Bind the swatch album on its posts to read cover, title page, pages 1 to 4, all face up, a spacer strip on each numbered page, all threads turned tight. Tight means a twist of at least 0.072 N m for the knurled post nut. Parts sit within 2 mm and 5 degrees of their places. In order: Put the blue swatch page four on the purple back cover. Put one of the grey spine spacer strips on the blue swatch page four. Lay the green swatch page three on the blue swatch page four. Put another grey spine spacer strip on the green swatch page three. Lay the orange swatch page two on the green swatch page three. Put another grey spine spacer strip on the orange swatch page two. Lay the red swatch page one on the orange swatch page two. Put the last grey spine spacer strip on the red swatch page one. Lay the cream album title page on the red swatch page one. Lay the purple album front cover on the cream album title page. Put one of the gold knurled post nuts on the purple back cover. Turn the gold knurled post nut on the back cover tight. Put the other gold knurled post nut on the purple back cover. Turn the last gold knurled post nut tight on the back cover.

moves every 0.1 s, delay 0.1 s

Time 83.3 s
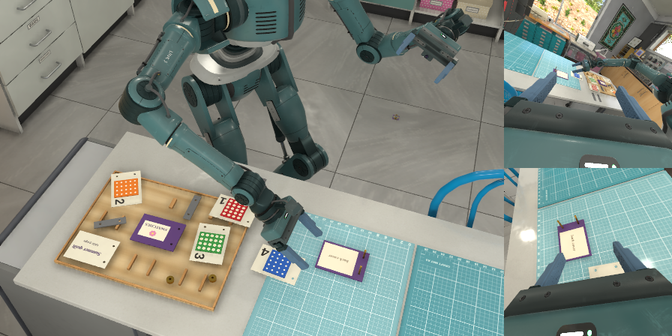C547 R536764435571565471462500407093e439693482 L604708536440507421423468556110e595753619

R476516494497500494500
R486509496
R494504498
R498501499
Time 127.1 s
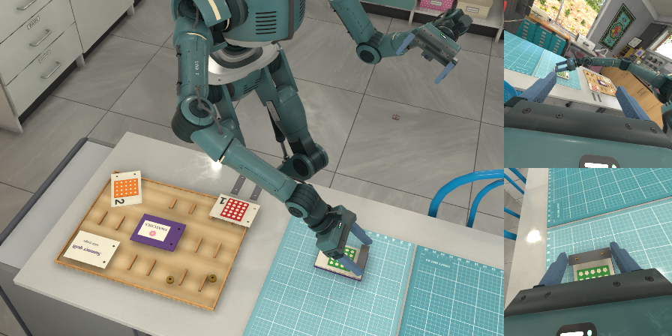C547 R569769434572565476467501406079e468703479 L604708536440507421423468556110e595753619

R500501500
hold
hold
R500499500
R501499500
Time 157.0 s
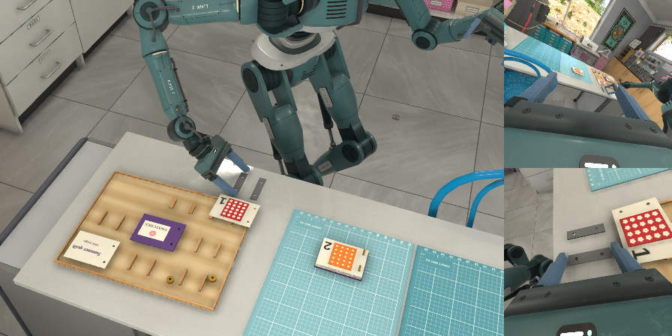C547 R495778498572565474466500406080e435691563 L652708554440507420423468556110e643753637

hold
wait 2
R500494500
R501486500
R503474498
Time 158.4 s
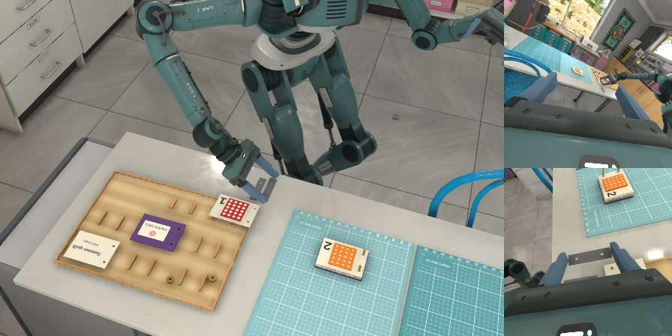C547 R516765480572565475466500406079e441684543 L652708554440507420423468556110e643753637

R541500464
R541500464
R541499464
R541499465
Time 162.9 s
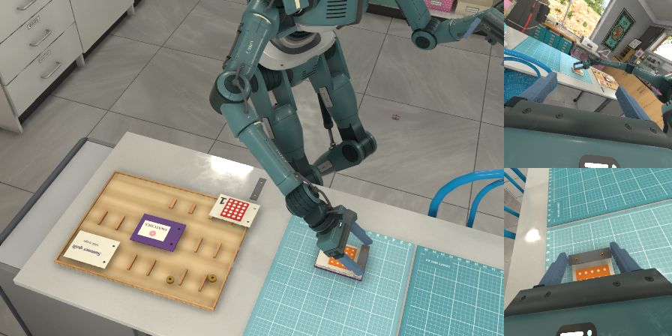C547 R569770433571565475467499406079e487704502 L652708554440507420423468556110e643753638

R500501500
R500503500
hold
hold
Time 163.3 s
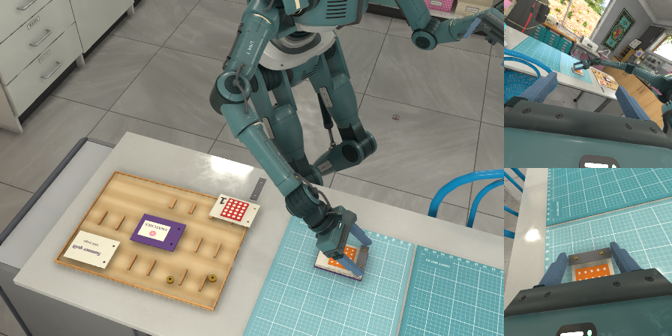C547 R569771433571566475467500406079e487704502 L652708554440507420423468556110e643753637

R500500500
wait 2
R500502500
R500504500
R500505500
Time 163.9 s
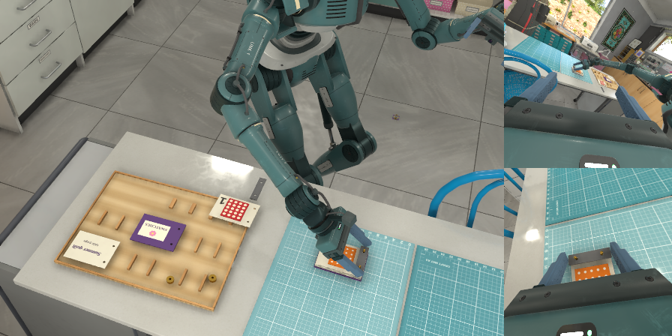C547 R569771433571566475467500406079e487704502 L652708554440507420423468556110e643753638

R500504500500500500512
hold
hold
hold
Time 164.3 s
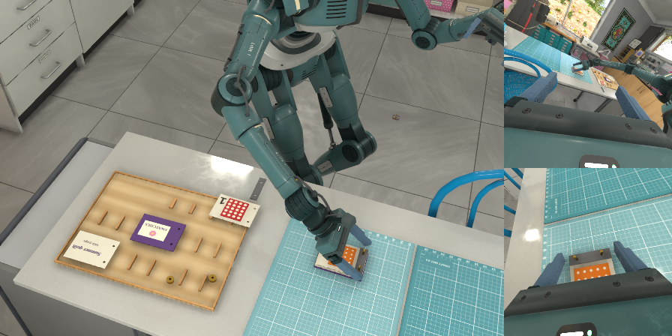C547 R569773433571566475467500406091e488705502 L652708554440507420423468556110e643753638

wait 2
R499494500
R496487502500500500503
R489478504
R481474508
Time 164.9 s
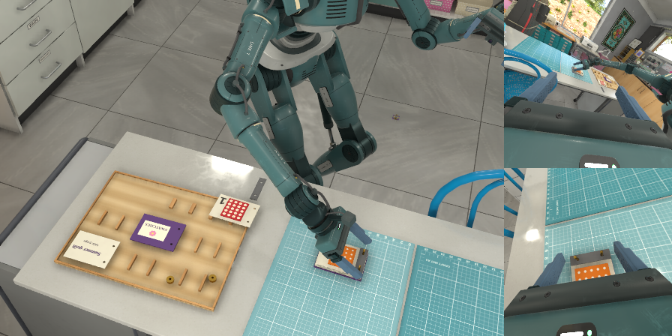C547 R568770434571566475467500406093e486704502 L652708554440507420423468556110e643753638

R469482515499500500500
R460494522
R455502525499500499500
R454502526498500499500
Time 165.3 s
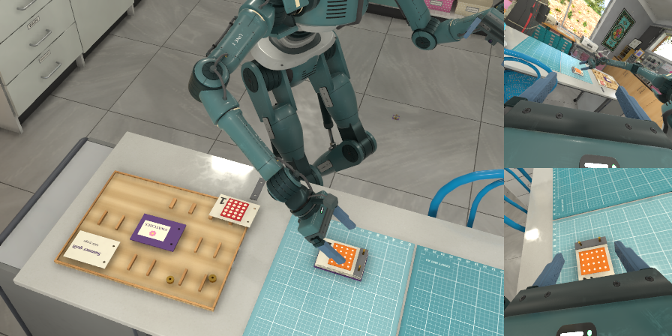C547 R556763440571565474467499406094e472697507 L652708554440507420423468556110e643753638

R454503526498500499500
R454502525498500499500
R454503525
R455502525498499500500e476485526
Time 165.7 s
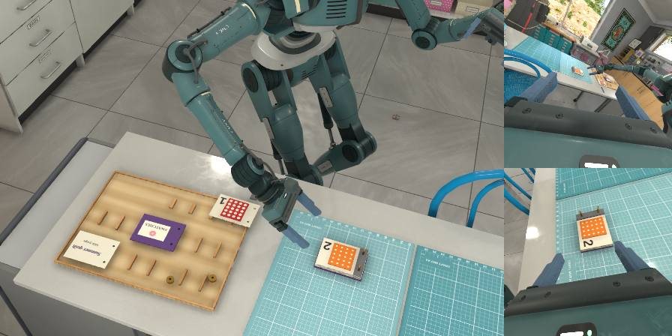C547 R536764451572564472466497406094e457692519 L652708554440507420423468556110e643753638

R454503526498499500500e477488528 Le502502499
R454503525498500499500
R455505524
R458508524499499499500
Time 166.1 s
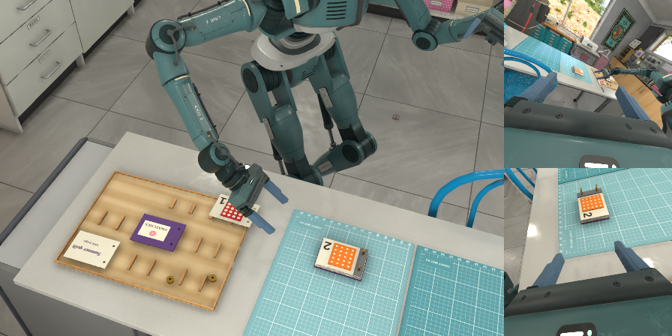C547 R516765461572562470466494406094e447686531 L652708554440507420423468556110e643753637

R467508519499499500500
R475507514499500500500
R485505508
R492503504
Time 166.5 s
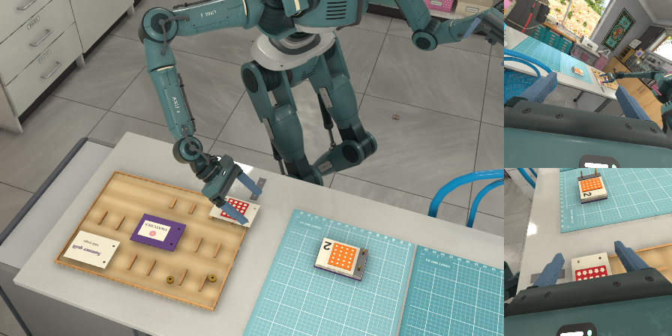C547 R501768469573561469466493406094e442684539 L652708554440507420423468556110e643753637

hold
hold
hold
R502504500500500500492
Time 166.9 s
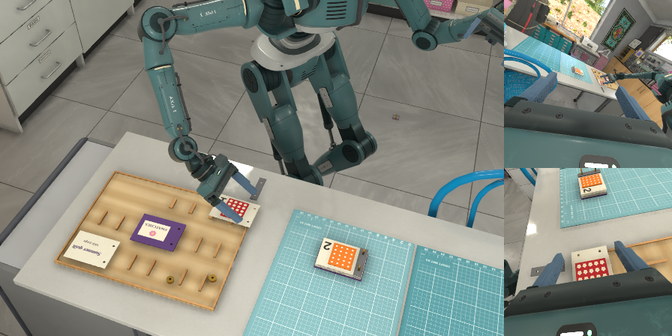C547 R499769470573561469466493406094e442684540 L652708554440507420423468556110e643753637

R503509500
R502512499
R501513499
R501510499
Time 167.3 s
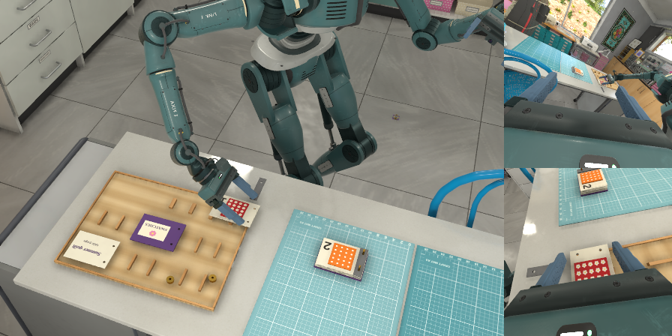C547 R500773470573561469466493406086e443686538 L652708554440507420423468556110e643753637

R500506500
R500502500
R501500500499500499500
R500500500499500499486
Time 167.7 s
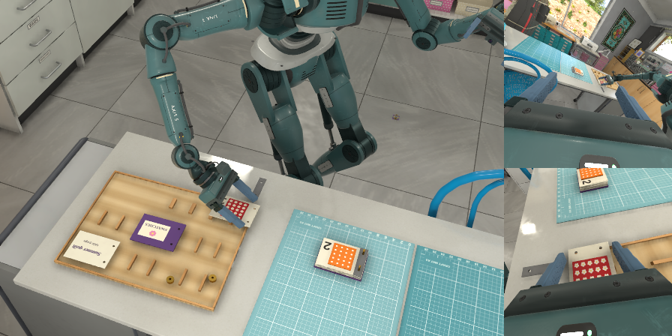C547 R500775470573561469466493406086e444687537 L652708554440507420423468556110e643753637

R500500500500500500500
hold
hold
hold
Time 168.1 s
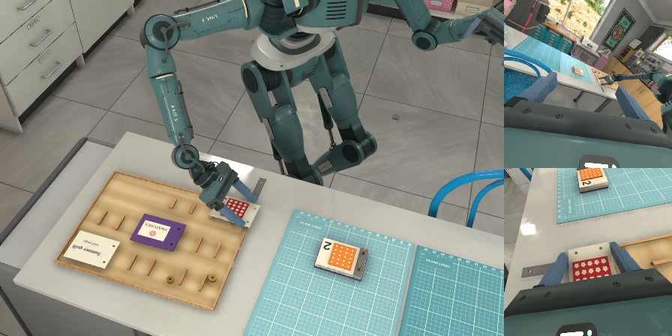C547 R500775470573561469466493406079e444687537 L652708554440507420423468556110e643753637

hold
R500494500
R501487499
R507478496
R516474491501500500500
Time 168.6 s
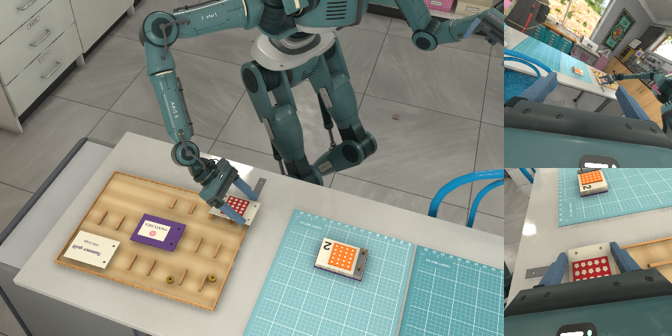C547 R501772470573561469466493406079e443686538 L652708554440507420423468556110e643753637

R530481483
R542492476502500499500
R547498473
R547500473502500500500
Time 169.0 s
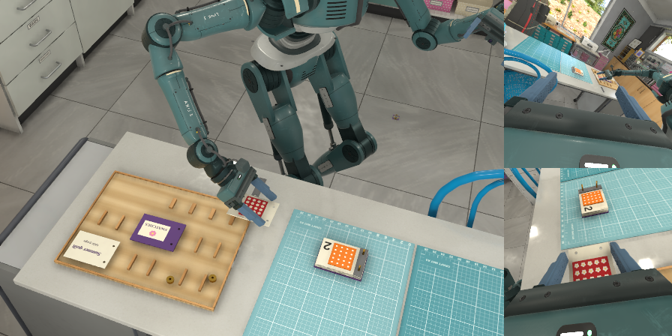C547 R517765460574561471466495406079e448686530 L652708554440507420423468556110e643753637

R546500474
R546499473501500499500
R546499473502500499500
R546499474e530514472
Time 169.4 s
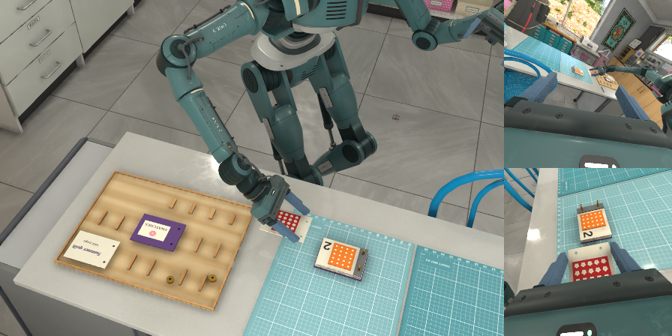C547 R535765451574561472467497406079e455692521 L652708554440507420423468556110e643753637

R546501474501500500500e534511473
R544502475501500500500e536510475
R537505479e533511479
R528504484501501500500e526508485
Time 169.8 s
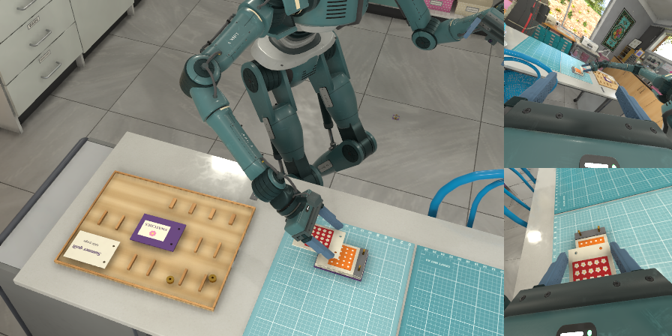C547 R554765440574562474468499405079e469698509 L652708554440507420423468556110e643753638

R515502491e515504492
R508501496e509502495
R502501498e503501499
Re501502499
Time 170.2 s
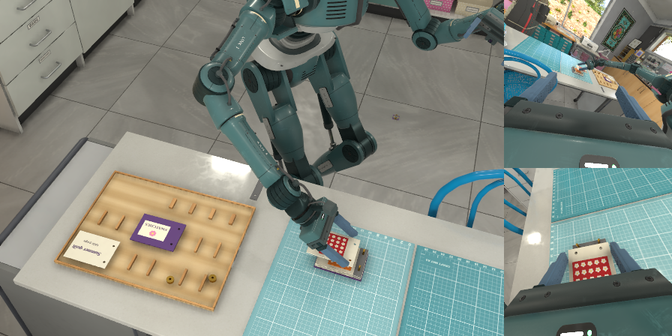C547 R560766437574562474467500406079e477700505 L652708554440507420423469556110e643753637

hold
hold
hold
hold
R504501499
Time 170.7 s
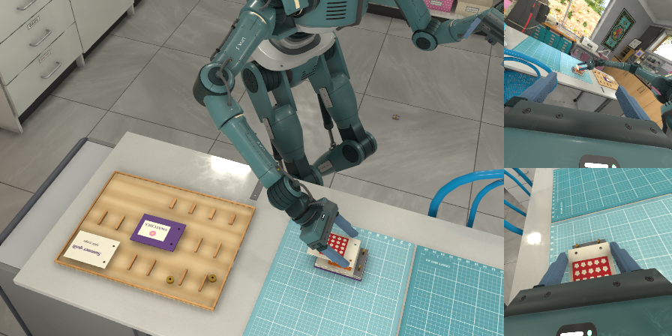C547 R560766437574562474467500406079e477700505 L652708554440507420423468556110e643753637

R508501497500499500500
R512501496
R512501496
R510501497
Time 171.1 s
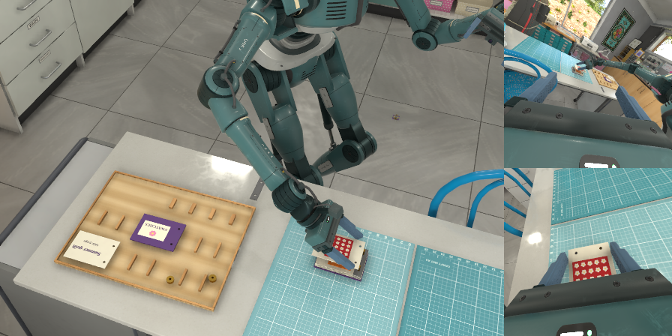C547 R564767435574562475468500405079e480701504 L652708554440507420423468556110e643753637

R505501498
R502502499
R500505500
R500506500
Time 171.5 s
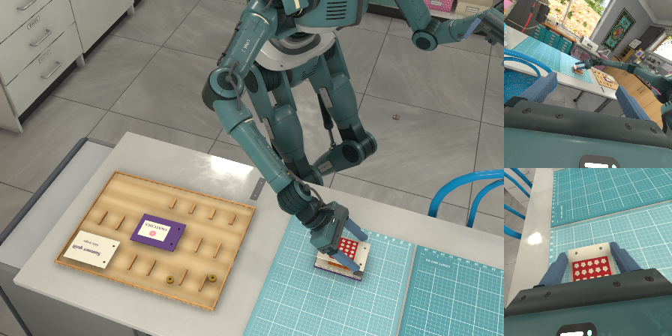C547 R566768435574562474468500405079e483702503 L652708554440507420423468556110e643753637

R500506500
R500505500
R500504500
hold
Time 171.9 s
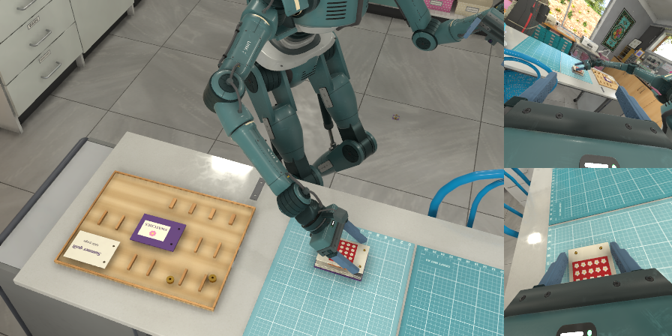C547 R566770435574562474468500405079e483703503 L652708554440507420423468556110e643753637

hold
hold
R499501500
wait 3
R500502500
hold
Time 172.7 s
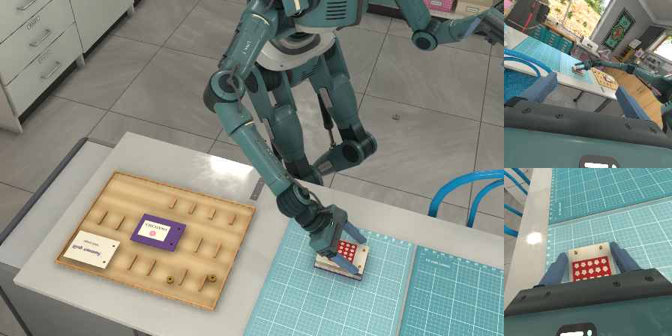C547 R566770435574562474468500405079e483704503 L652708554440507420423468556110e643753637

hold
hold
R500503500
R500506500
R500506500
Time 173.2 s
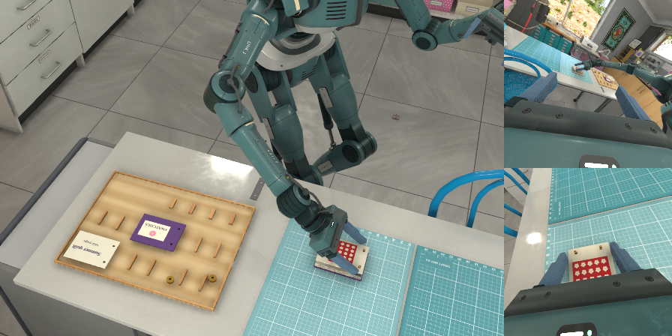C547 R566771435574562474467500405079e484704503 L652708554440507420423468556110e643753637

R500503500500499500512
R500501500
hold
hold
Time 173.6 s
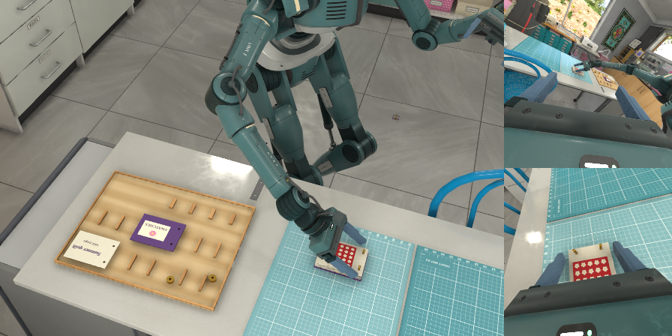C547 R566772435575562475468500405091e484705503 L652708554440507420423468556110e643753637

hold
hold
R498494501
R495487502500500500503
R489478507
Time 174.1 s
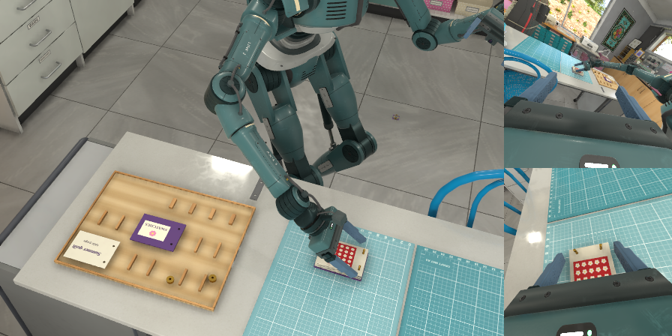C547 R565771435575562475468500405091e484705503 L652708554440507420423468556110e643753637

R481475515
R472484526500501501500e464479516
R465497535
R462505540
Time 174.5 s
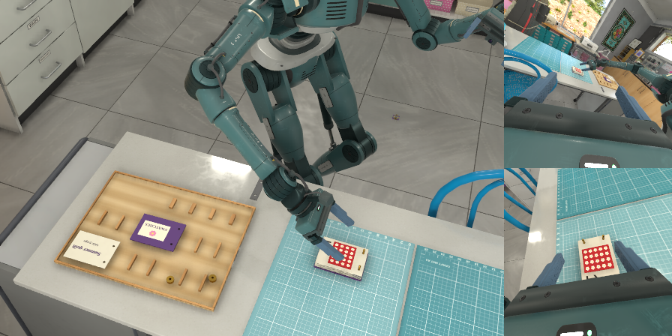C547 R556763443574562474467500406094e473697507 L652708554440507420423468556110e643753637

R462507541
R462506540
R462505540501500501500
R462505540
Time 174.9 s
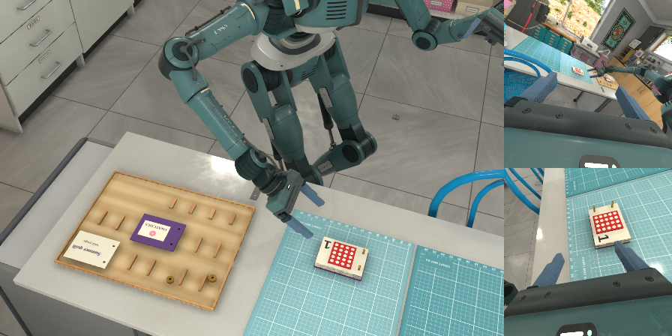C547 R537766462573563474467500406094e453691523 L652708554440507420423468556110e643753637

R462506540
R462506540
R463506540
R463508540500500501500e480495540
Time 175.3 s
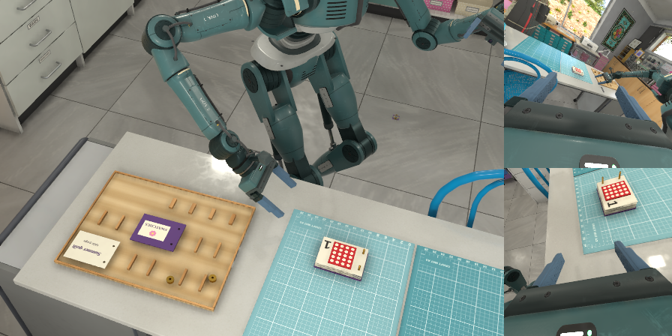C547 R523768477573563474466500406094e445686533 L652708554440507420423468556110e643753637

R464510538
R470510532
R478508523
R486506514
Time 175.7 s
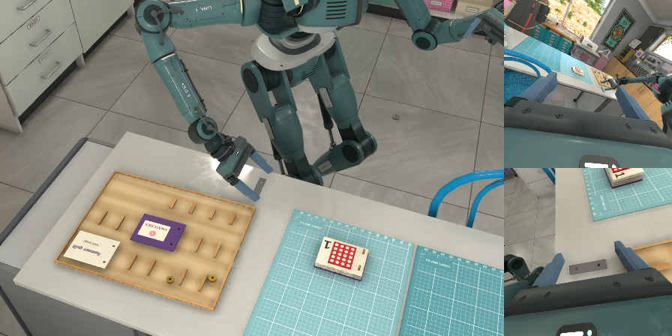C547 R509772492572564474466499406094e438685550 L652708554440507420423469556110e643753637

R493503507
hold
hold
R500500500
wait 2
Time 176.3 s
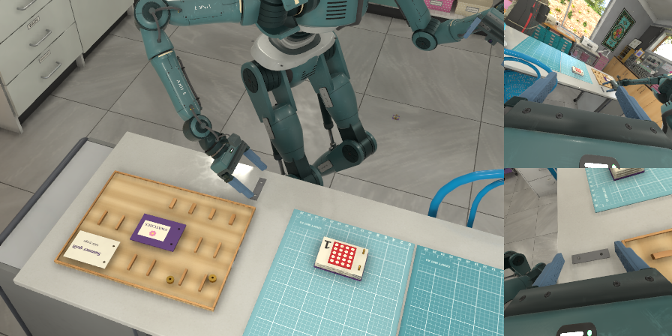C547 R506773494572564474466500406094e437685554 L652708554440507420423468556110e643753637

R502504499501500500492
R504507499
R504510498500501500500
R503511499
R501509499
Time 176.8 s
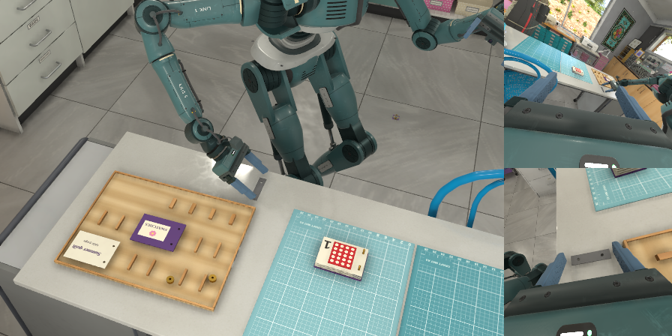C547 R507776494572564474466500406086e437687552 L652708554440507420423468556110e643753637

R500505500
R500502500
hold
hold
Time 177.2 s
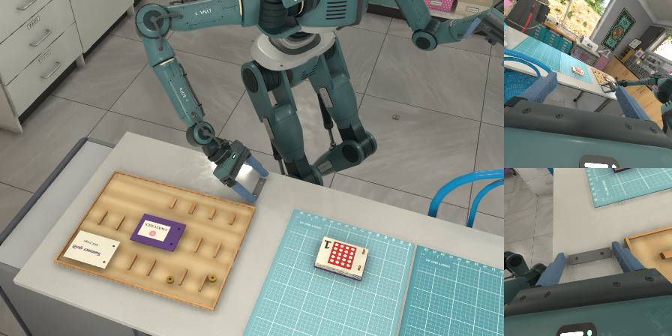C547 R508778494572564474466500406086e437689551 L652708554440507420423468556110e643753637

R500500500500500500486
hold
hold
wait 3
R500494500
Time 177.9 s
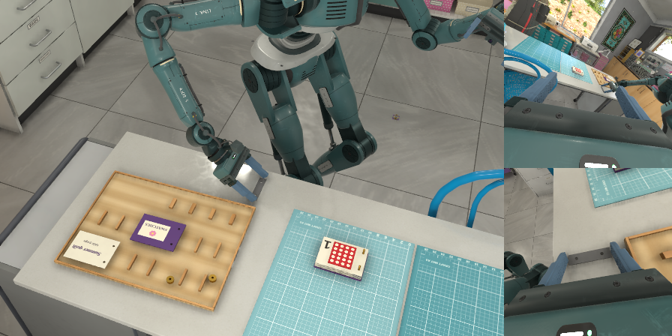C547 R508778494572564474466500406079e438689551 L652708554440507420423468556110e643753637

R500486499
R503475498
R508468493
R520474481
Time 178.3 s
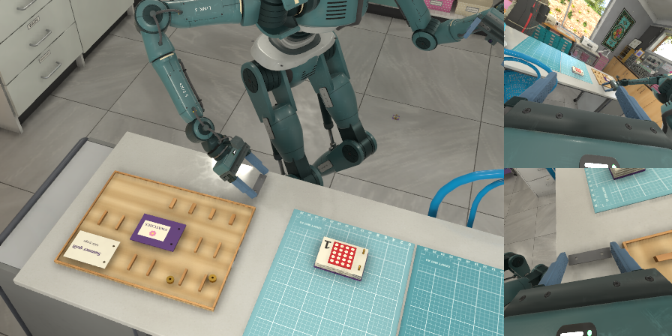C547 R508772493572564474466500406079e437685552 L652708554440507420423468556110e643753637

R531487470
R538496463
R539499462
R539499462
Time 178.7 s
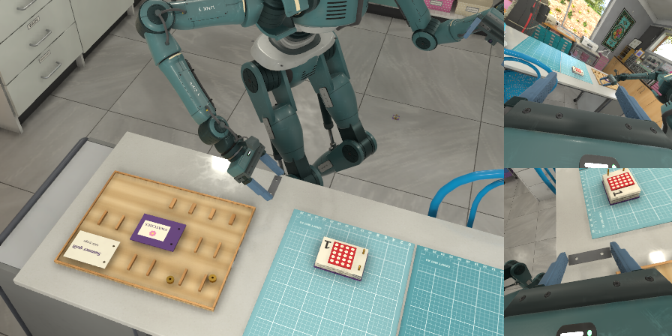C547 R522765481572564474466501406079e444683536 L652708554440507420423468556110e643753637

R538499462500500501500
R538499463
R538500463
R538499463
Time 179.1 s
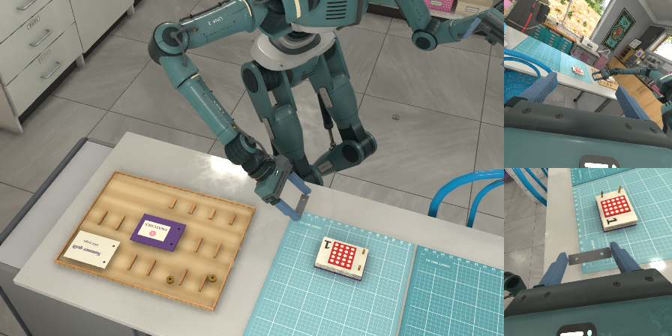C547 R536765467572565475467500406079e451688525 L652708554440507420423468556110e643753637

R538499462
R538499462e534519472
R539500462e538516473
R538501463e541515475
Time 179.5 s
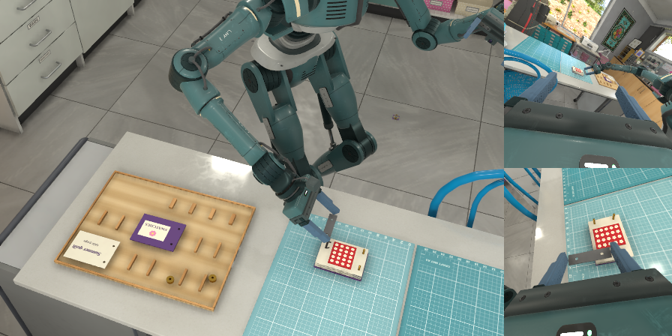C547 R553765451572564475467501406079e464698513 L652708554440507420423468556110e643753637

R535503466500500500500e542515478
R530504471
R523504478
R513502487
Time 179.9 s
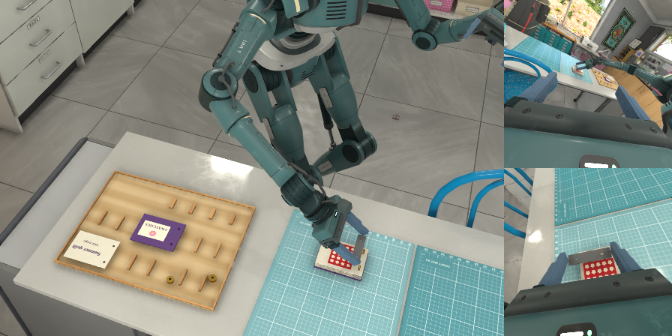C547 R568766436572565475467501406079e482704504 L652708554440507420423468556110e643753637

R506501493
R502501497
hold
hold
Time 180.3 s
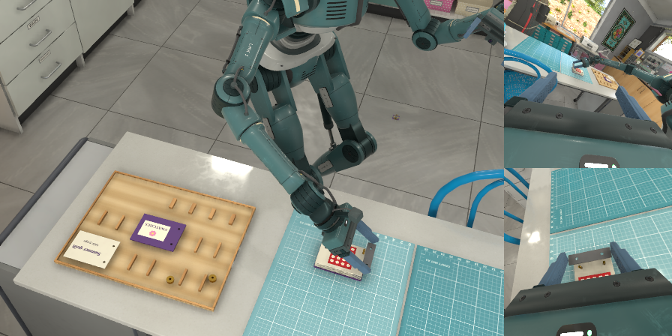C547 R572766432572564475467500406079e487706502 L652708554440507420423468556110e643753637

hold
hold
R495500502
R491500503500500501500
R491500502500500502500
